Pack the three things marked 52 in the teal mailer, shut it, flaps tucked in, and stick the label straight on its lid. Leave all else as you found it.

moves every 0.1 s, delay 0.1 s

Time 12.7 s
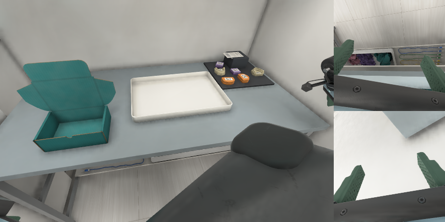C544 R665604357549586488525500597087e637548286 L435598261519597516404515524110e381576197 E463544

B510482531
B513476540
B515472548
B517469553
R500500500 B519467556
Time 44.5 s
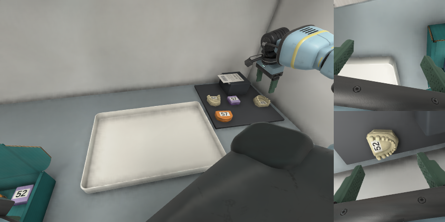C544 R615603401526597504485500599087e612544322 L435599261519597516404515524110e381576197 E463544

R501511497
R501522495
R503527495
R504527497
R506526499
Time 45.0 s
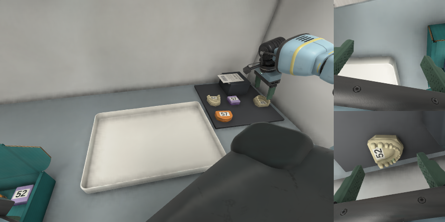C544 R615612399526597504485500599087e612546321 L435599261519597516404515524110e381576197 E463544

R506525500
R506522501
R506519501
R504512500
R501504500
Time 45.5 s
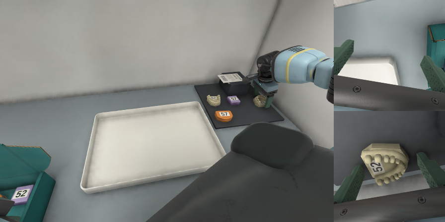C544 R619624399526597504485500599087e610549323 L435599261519597516404515524110e381576197 E463544

hold
R499499500500500500495
hold
R500500500500500500495
hold
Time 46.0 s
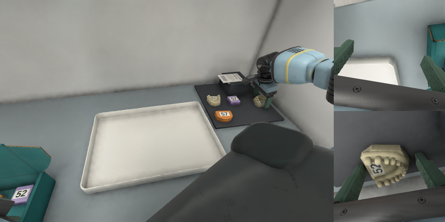C544 R619625399526597504485500599077e610549323 L435599261519597516404515524110e381576197 E463544

R500500500500500500495
hold
R500500500500500500495
hold
R500500500500500500495
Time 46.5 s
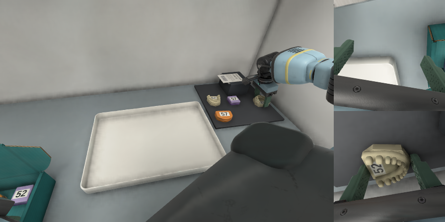C544 R619625399526597504485500599067e610549323 L435599261519597516404515524110e381576197 E463544

hold
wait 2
R500489500 L490496495501502499500
R497477499 L479491489501505496500
R487471493 L467486480503509493500
R476470486500499500500 L460483472505513490500
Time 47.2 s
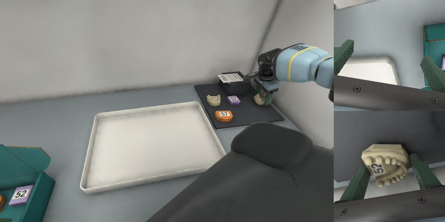C544 R618620399525597504485500599066e611548322 L430597259522596516405517527110e380574191 E463544

R462471479499496501500 L463481464507517487500
R452473474499493501500 L470480458509520484500
R448476471499491501500 L482480455511522483500
R447478470498489502500 L493479454513521484500
R447482470498488502500 L504478453512518486500
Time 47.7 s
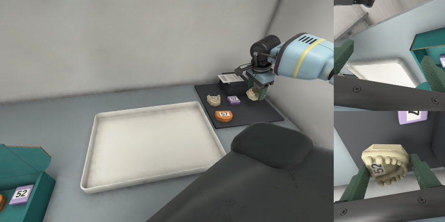C544 R597605387524597506476500597066e619547315 L414586239551584517427533560110e380563156 E463544

R447485469498488502500 L511477453511514488500
R446489468498486502500 L513480462507509492500
R445491467498485502500 L511485474504504496500
R444494466498484502500 L506493487
R443495465498483502500e485492515 L502497496
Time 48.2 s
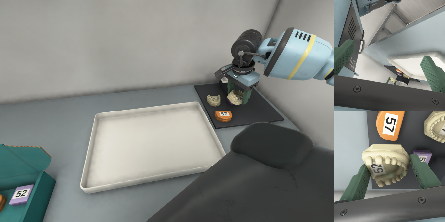C544 R568596369519598510452501588066e618546316 L418575217569570517448532579110e391536132 E463544

R444497464498483501500e481489518 Le499506501
R444499464499482502500e477488520
R446501463499482502500
R446501463499482501500
R446504463499482501500
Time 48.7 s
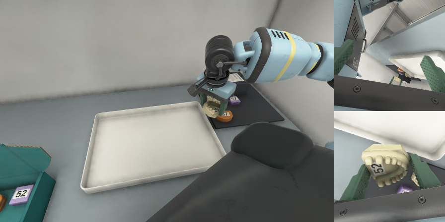C544 R538594349513598514426500568066e607540326 L419575216570570517448532579110e393535131 E463544

R446504463500482501500e454490524
R446505461500482501500e447487522
R447505461500482501500e442489519
R447504461500482501500e437492515
R448505460501483500500e436494512
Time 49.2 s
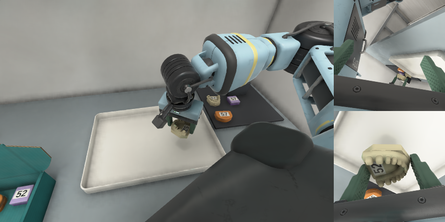C544 R509597328507598519408499539066e579535338 L419575216570570517448532579110e392535131 E463543

R448503460501484500500e431495505
R448503460501484501500e431495498
R450502460501485501500
R451500459502486500500
R450499458502486500500 L500500500
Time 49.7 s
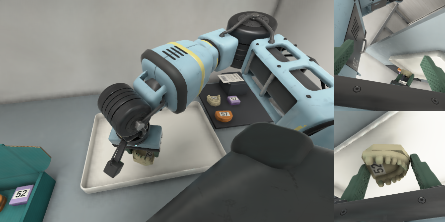C544 R481599306501598522400499509066e542532339 L419575216570570517448532579110e393535131 E463544

R450498459501487500500
R451495459501489500500e444496471
R455494462502490500500e450494468
R465494470501492500500
R477495479500495500500
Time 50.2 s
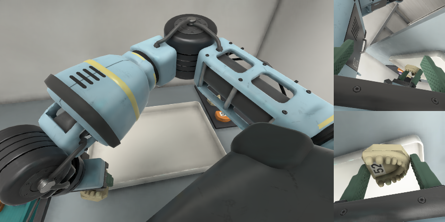C544 R455597282496597525401500486066e509530324 L419575216570570517448532579110e393535131 E463544

R488497490
R496499497
hold
hold
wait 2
R501500501
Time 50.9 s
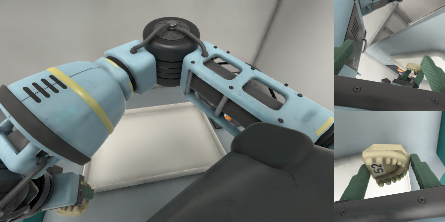C544 R448596276495597525402500481066e503530319 L419575216570570517448532579110e393535131 E463544

hold
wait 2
B500501500
B501504500
B502509500
R499500500501500500500 B503515500
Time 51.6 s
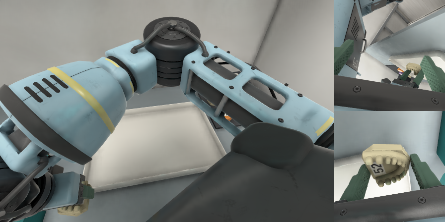C544 R448596276495597525402500481066e502530319 L419574216570570517448532579110e392535130 E463544

B503520500
B504525500
B505528500
B506531500
B506533500
